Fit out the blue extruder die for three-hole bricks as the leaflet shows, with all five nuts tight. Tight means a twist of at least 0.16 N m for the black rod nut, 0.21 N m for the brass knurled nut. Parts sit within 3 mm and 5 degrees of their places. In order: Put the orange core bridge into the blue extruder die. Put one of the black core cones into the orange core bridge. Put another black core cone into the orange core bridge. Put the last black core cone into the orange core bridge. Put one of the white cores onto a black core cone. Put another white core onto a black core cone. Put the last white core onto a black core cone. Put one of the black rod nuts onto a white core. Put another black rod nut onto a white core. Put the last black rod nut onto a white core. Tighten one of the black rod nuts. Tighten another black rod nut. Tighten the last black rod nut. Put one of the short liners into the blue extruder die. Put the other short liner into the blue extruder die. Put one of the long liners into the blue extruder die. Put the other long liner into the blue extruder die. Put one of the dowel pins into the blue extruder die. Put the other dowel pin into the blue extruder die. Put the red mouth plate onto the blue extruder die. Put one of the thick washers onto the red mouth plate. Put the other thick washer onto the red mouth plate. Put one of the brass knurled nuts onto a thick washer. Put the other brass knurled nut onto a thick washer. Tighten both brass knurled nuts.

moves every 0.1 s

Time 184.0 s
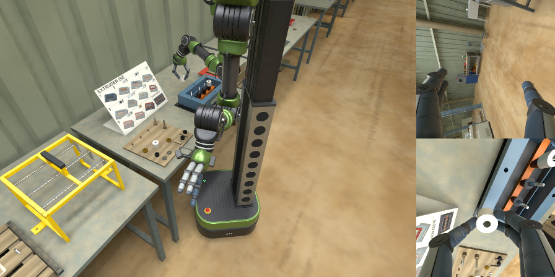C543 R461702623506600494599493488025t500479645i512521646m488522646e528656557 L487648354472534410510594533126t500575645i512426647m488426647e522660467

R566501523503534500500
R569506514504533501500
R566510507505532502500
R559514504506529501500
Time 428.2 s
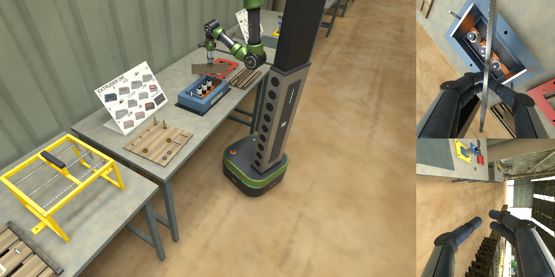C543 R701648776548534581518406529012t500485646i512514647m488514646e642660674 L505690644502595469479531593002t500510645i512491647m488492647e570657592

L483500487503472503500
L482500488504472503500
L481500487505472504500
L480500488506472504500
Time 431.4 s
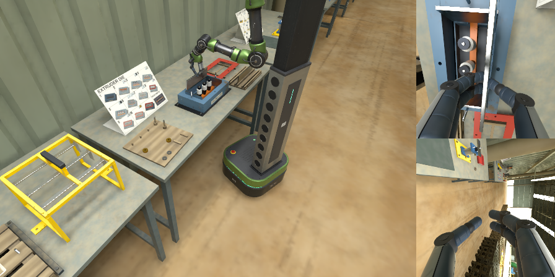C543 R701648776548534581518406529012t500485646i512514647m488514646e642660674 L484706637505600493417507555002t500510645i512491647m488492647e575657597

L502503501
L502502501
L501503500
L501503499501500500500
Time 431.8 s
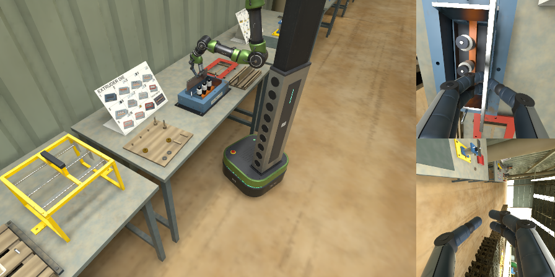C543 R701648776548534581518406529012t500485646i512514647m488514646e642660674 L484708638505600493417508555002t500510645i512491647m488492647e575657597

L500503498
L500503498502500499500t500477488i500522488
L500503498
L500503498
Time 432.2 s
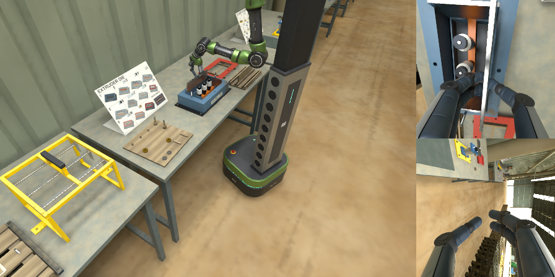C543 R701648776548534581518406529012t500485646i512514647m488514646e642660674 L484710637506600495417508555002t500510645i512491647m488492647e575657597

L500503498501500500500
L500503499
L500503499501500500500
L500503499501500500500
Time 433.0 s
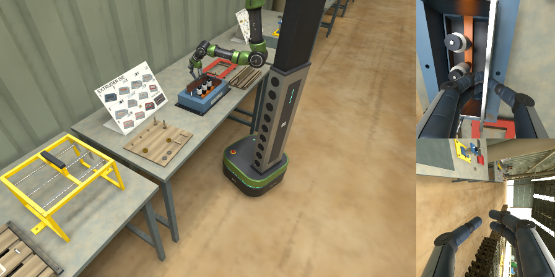C543 R701648776548534581518406529012t500485646i512514647m488514646e642660674 L483715637505600497417506555002t500510645i512491647m488492647e575657598

L500503500501500501500
L500503500
L500503500
L500503499
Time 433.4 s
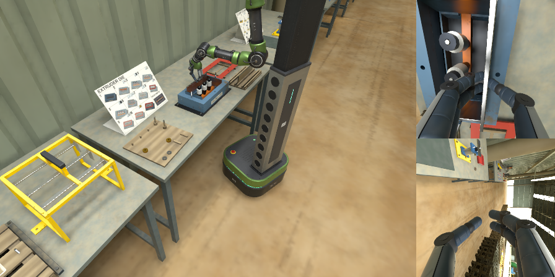C543 R701648776548534581518406529012t500485646i512514647m488514646e642660674 L483717638505600497417505555002t500511645i512491647m488492647e576657598

L500503499
L500503499
L500503500500500500500
L500503500
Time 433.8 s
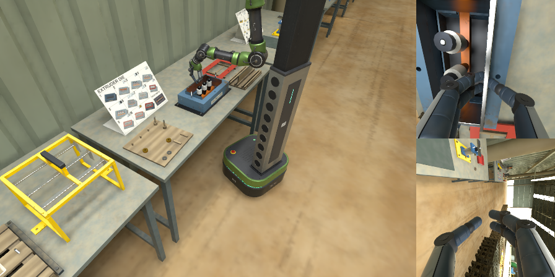C543 R701648776548534581518406529012t500485646i512514647m488514646e642660674 L483720638505600497417505555002t500511645i512491647m488492647e575657598

L501503500500500499500
L501503499499500498500
L500503499498500497500
L500503500497500496500
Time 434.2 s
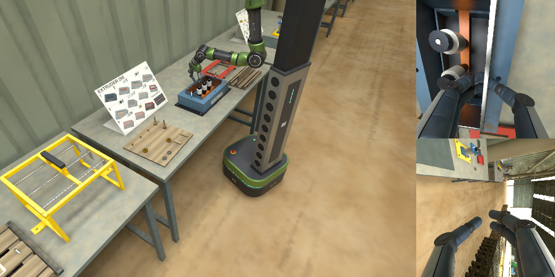C543 R701648776548534581518406529012t500485646i512514647m488514646e642660674 L483722638507600496417509555002t500511645i512492647m488492647e574658598

L500503500497500494500
L500503500497500495500
L500503500498500496500
L501503499498500497500
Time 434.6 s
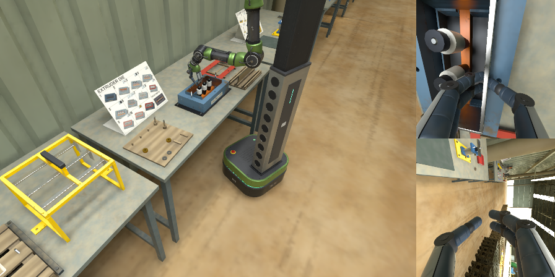C543 R701648776548534581518406529012t500485646i512514647m488514646e642660674 L482723638512599492417515555002t500510645i512492647m488492647e570658600

L501496499500500500500
hold
hold
hold
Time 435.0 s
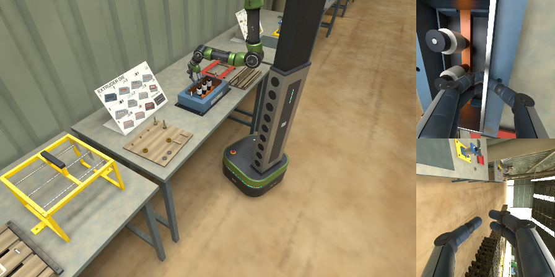C543 R701649776548534581518406529012t500485646i512514647m488514646e642660674 L482723638512599493417514555002t500511645i512492647m488492647e570658600

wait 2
Lt500478489i500521489m500520490
L501500499t500489495i500510495m500510495
Lt500501500i500499500m500499500
Lt500502500i500498500m500498500
Lt500503500i500498500m500498500
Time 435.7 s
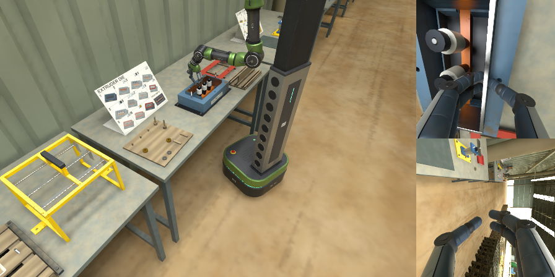C543 R702648776548534581518406529012t500485646i512514647m488514646e642660674 L483723638512599493417514555006t500512645i512489647m488490647e570658600

L501500499500500499500t500503500i500497500m500497500
hold
Lt500502500
hold
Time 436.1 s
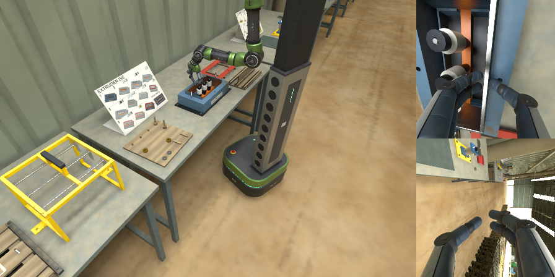C543 R702649776548534581518406529012t500485646i512514647m488514646e642660674 L483723638513599492418515555011t500515645i512487647m488487647e570658600

L501492499
L500480499t500502500
L501469499500505500500t500499500m500498499
L502464499501513500500t500499500m500499499
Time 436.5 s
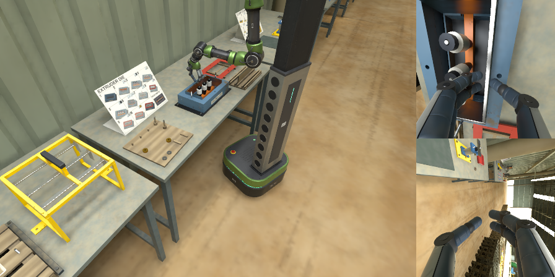C543 R702649776548534581518406529012t500485646i512514647m488514646e642660674 L483718638512599492418515556012t500516645i512487647m488487647e570658600

L505467501502522500500
L508472502503530501500
L511478504504534501500
L514482504504536500500
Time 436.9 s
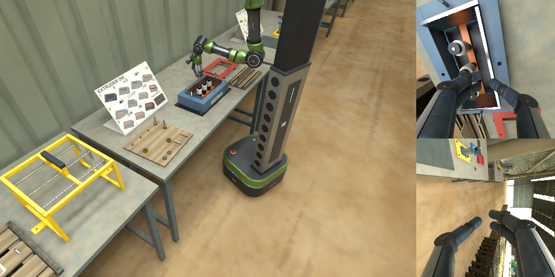C543 R702649776548534581518406529012t500485646i512514647m488514646e642660674 L486707639509599492443512581012t500515645i512487647m488486646e571658600

L516485506504536500500
L518487506504537500500
L519489507504537500500
L520491507504537500500
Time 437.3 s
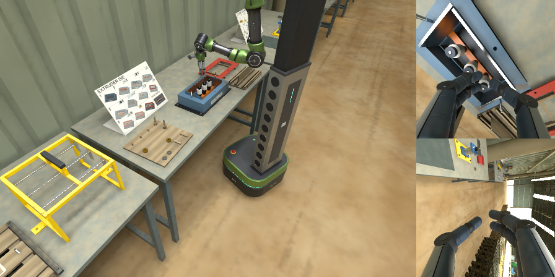C543 R702649776548534581518406529012t500485646i512514647m488514646e642660674 L491704641505600493477508597012t500515645i512487647m488486646e573658600

L520493507504536500500
L521495507504536500500
L521497507504536500500
L521499508504536500500
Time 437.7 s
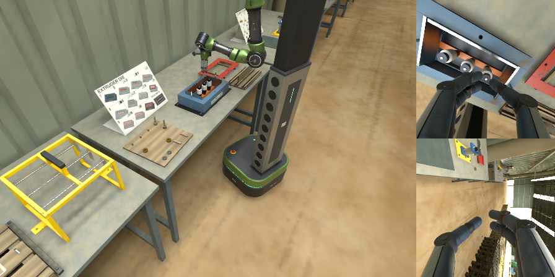C543 R702649776548534581518406529012t500485646i512514647m488514646e642660674 L499702644502600496524504597012t500515645i512487647m488486646e573658599

L520501507503535500500
L519502507503533500500
L516503505503528500500
L512503504503522500500
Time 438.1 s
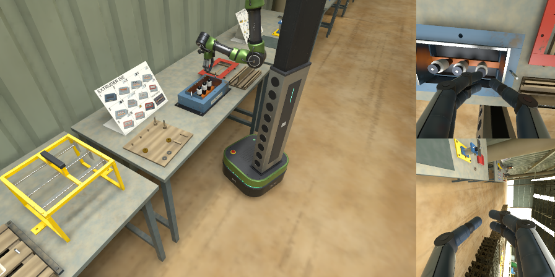C543 R702649776548534581518406529012t500485646i512514647m488514646e642660674 L505702646500600499557501582012t500515645i512487647m488486646e573658598

L507503502502514500500
hold
L501501499500503500500
hold
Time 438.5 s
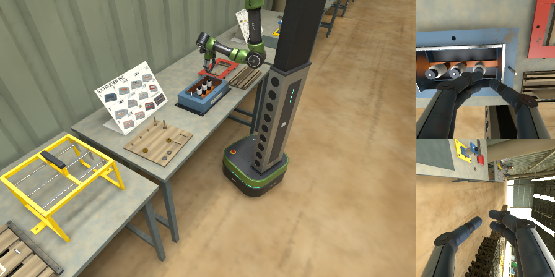C543 R702649776548534581518406529012t500485646i512514647m488514646e642660674 L506703647500600500565500576012t500515645i512487647m488486646e572658598

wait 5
L499500499
hold
hold
hold
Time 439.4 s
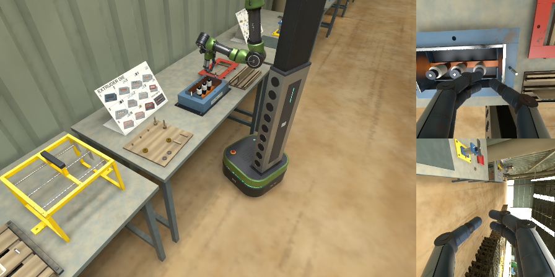C543 R702649776548534581518406529012t500485646i512514647m488514646e642660674 L506703647500600500565500576012t500515645i512487647m488486646e572658598

B501499500
B509493500
B521484500
B531476499
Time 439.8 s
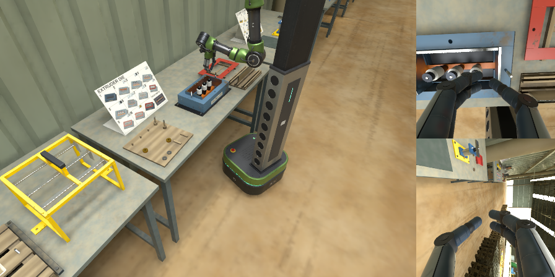C543 R702647781548534581518406529012t500485646i512514647m488514646e642660679 L506703652500600501565500576012t500515645i512487647m488486646e572658603

B534473499
B530476499
B519485500
hold
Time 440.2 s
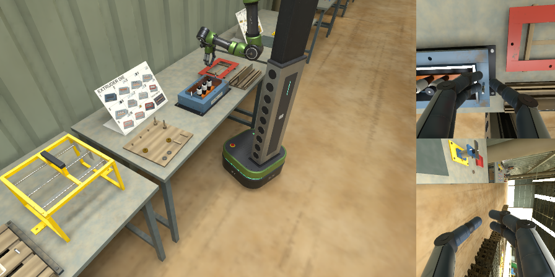C543 R702651801548535580518406531012t500485646i512514647m488514646e642660695 L506703672500600499565501576012t500515645i512487647m488486646e572658619

hold
hold
hold
hold
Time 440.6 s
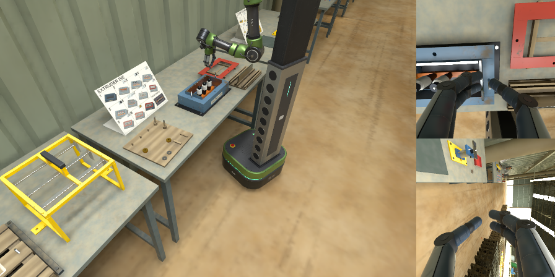C543 R702647794548534581518406529012t500485646i512514647m488514646e642660694 L506703665500600501565500576012t500515645i512487647m488486646e573658619

hold
hold
hold
hold
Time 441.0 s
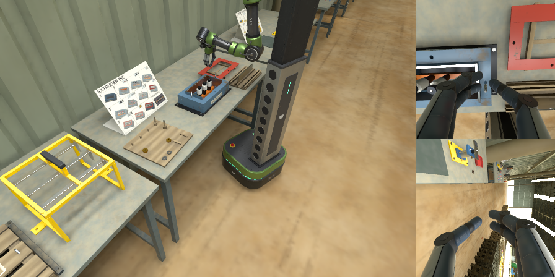C543 R702649798548535580518406530012t500485646i512514647m488514646e642660695 L506703669500600499565501576012t500515645i512487647m488486646e572658619

hold
hold
hold
L500500501
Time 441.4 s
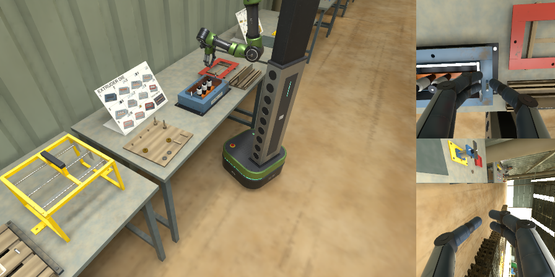C543 R702648796548534581518406529012t500485646i512514647m488514646e642660695 L506703667500600500565500576012t500515645i512487647m488486646e572658619

L501497504500501500500t500505500i500494499m500495500
L502492510501503501500
L505489523502508503500
L508490540504513505500i500498500
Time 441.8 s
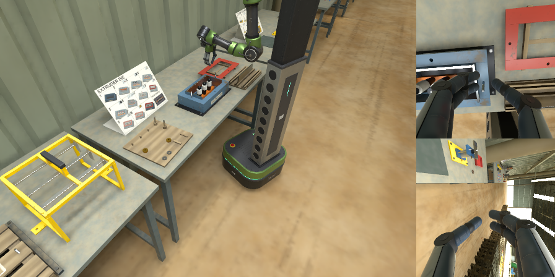C543 R702649797548534580518406529012t500485646i512514647m488514646e642660695 L507701673498600501569501572021t500519645i512481646m488481647e571658618

L510493554505518506500
L512496563506520507500
L512497567506522507500
L513498569506522507500
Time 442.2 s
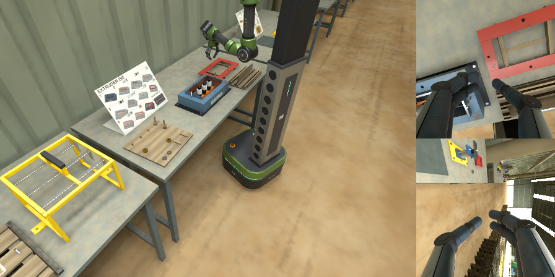C543 R702648797548534580518406529012t500485646i512514647m488514646e642660695 L511699694491599508584504554022t500520645i512481646m488481647e563659619

L513498569506522507500
L514498569507522507500
L517498567507522507500
L523499564507522507500
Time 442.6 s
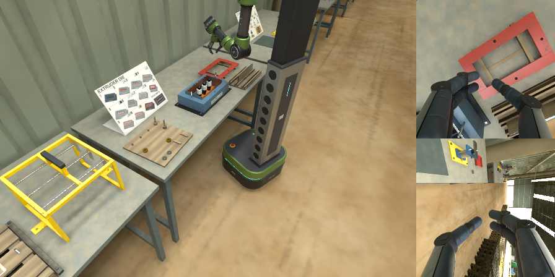C543 R702649797548534580518406529012t500485646i512514647m488514646e642660695 L516699717486597517594508532022t500520645i512481646m488481647e553660628

L534501554505522507500
L547504535502521506500
L558506512498521504500
L562508490496521503500
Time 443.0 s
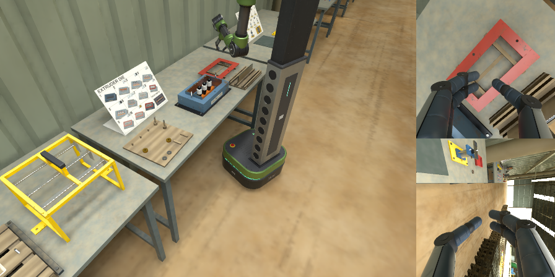C543 R702649797548534580518406530012t500485646i512514647m488514646e642660695 L532701728484596522599515508022t500520645i512481646m488481647e551660634

L562508474494521502500
L560509466493520502500
L559509463493520502500
L558510462492520502500
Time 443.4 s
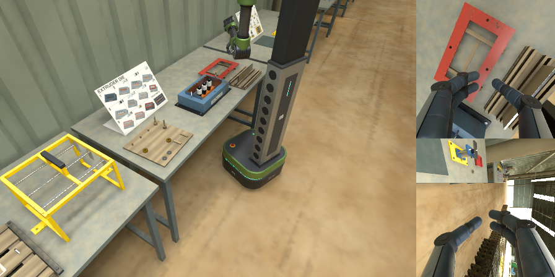C543 R702649797548534580518406529012t500485646i512514647m488514646e642660695 L552704717485597518597518483022t500520645i512481646m488481647e554660626

L558510462492520502500
L558511462492520502500
L556513463492520502500
L551516466493518502500
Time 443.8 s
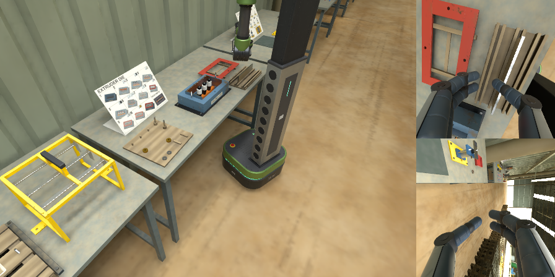C543 R702649797548534580518406529012t500485646i512514647m488514646e642660695 L569707706485598513591519463022t500520645i512481646m488481647e553660620

R500499498 L540520473494516502500
L524524483495512501500
L511522492497508500500
L503515497
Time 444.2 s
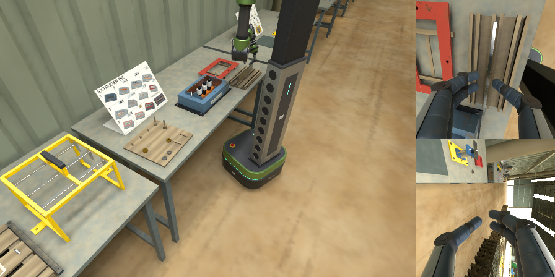C543 R702649797548534580518406529012t500485646i512514647m488514646e642660695 L580714699485598510583518448022t500520645i512481646m488481647e551660619

hold
hold
hold
hold
L496506494499500500500
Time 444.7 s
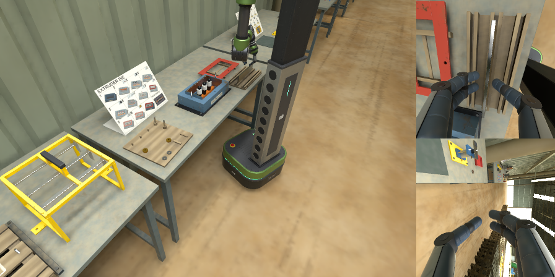C543 R702649797548534580518406529012t500485646i512514647m488514646e642660695 L580716699485598510583517447022t500520645i512481646m488481647e551660619

L493514490
L492522488
L492526489
L495525492
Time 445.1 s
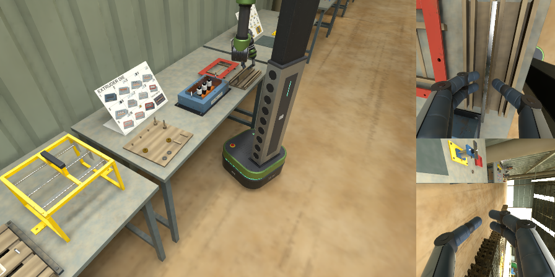C543 R702649797548534580518406529012t500485646i512514647m488514646e642660695 L577724696485599509583517446022t500520645i512481646m488481647e551660617

L497521495
L499513498
L500507499
L500502499
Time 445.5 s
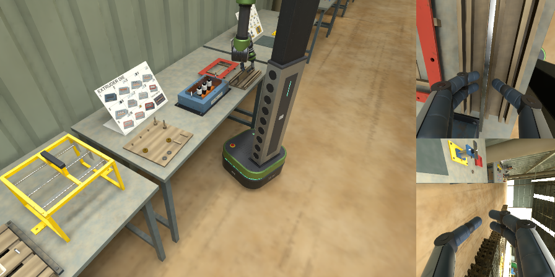C543 R702649797548534580518406529012t500485646i512514647m488514646e642660695 L577728695485599509583517447022t500520645i512481646m488481647e551660616

hold
hold
Lt500496500i500504500m500505500
hold
Li500504500m500505500
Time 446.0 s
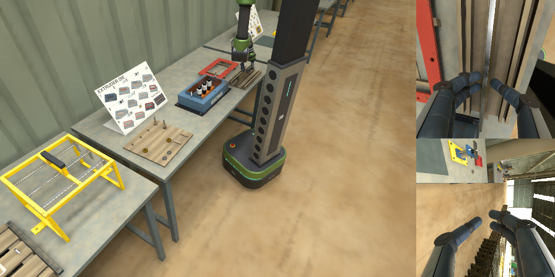C543 R702649797548534580518406529012t500485646i512514647m488514646e642660695 L577728695485599509583517446015t500517645i512484646m488485647e551660616

Lt500496500i500504500m500505500
Lt500496500i500504500m500505500
Li500504500m500505500
Lt500496500i500504500m500505500
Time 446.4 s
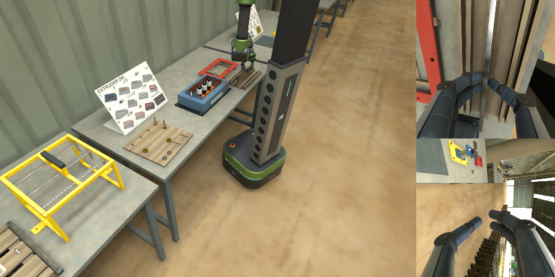C543 R702649797548534580518406529012t500485646i512514647m488514646e642660695 L577728695485599509583517446006t500513645i512489646m488490647e551660616

Lt500496500i500504500m500501499
Lt500501500i500505500m500500499
Lt500496498i500503499m500506498
Lt500486493i500510495m500514495
Lt500477487i500516491m500519491
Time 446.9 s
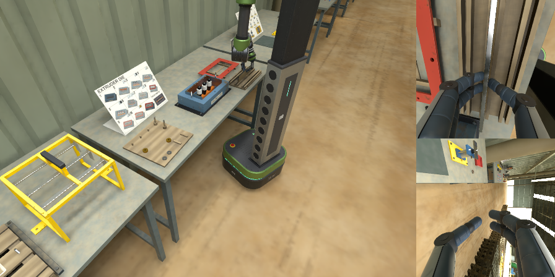C543 R702649797548534580518406529012t500485646i512514647m488514646e642660695 L577728695485599509583517446003t500511645i512491646m488491646e551660616

Lt500475486i500518490m500520490
Lt500477487i500518491
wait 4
L500498499
hold
hold
L500486499
L500472499500499500500
L500453500501491500500
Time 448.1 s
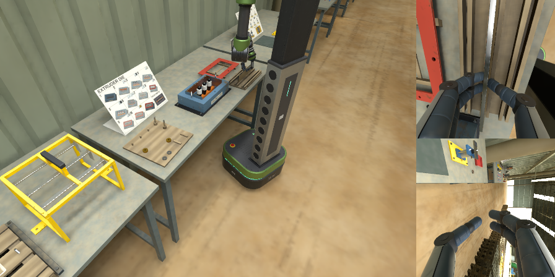C543 R702649797548534580518406529012t500485646i512514647m488514646e642660695 L577725695485599508583517447002t500510644i512491646m488491646e551660616

L500437500501483500500
L499430500501476500500
L496428500501472500500
L491430500501471500500
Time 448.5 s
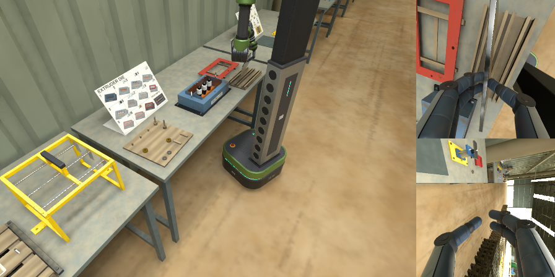C543 R702649797548534580518406529012t500485646i512514647m488514646e642660695 L576705696484598506593517468002t500510644i512491646m488492646e551659615

L485433501501470500500
L473441503500470501500
L461450505500470501500
L450460507501470501500
